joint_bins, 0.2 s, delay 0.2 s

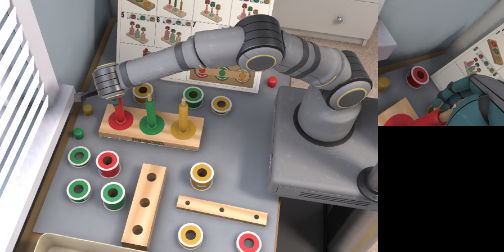R joints -23 47 -14 73 -29 65 105, 579 22 895, 0 0 -100, 21 -98 -1, 30, tips 12 17 104, 20 60 105, 6 60 105. Torso joints 526. Base. Camera 296 720 1848, 8 -56 -83, -99 -16 2

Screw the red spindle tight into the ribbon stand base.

151 111 143 155 119 75 70 93 128 128 128 128 128 128 128 128 128 128 128 128 128
